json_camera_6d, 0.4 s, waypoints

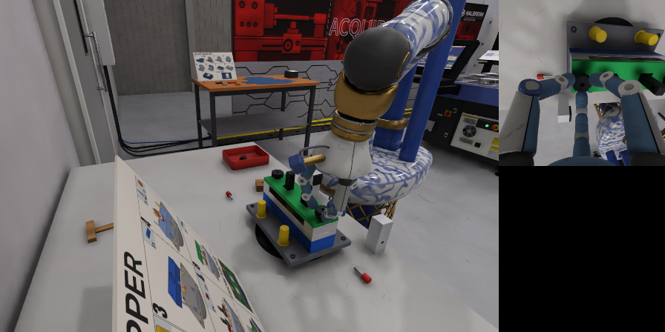R 134 73 469, -9 82 57, 2 -57 82, 22, tips 0 -19 146, 16 10 147, -16 9 146. Base. Camera 394, 2 -90 -44
{"arm": {"position": [0.134, 0.073, 0.469], "rotation": [-0.996, -0.086, -0.031, 0.023, -0.566, 0.824], "gripper": 0.022, "thumb": [0.000, -0.019, 0.146], "index": [0.016, 0.010, 0.147], "middle": [-0.016, 0.009, 0.146]}, "base": [0.000, 0.000, 0.000]}

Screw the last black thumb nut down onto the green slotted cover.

{"arm": {"position": [0.133, 0.075, 0.471], "rotation": [-0.766, 0.308, -0.564, -0.637, -0.485, 0.600], "gripper": 0.029, "thumb": [0.000, -0.022, 0.146], "index": [0.019, 0.012, 0.147], "middle": [-0.019, 0.010, 0.146]}, "base": [0.000, 0.000, 0.000]}
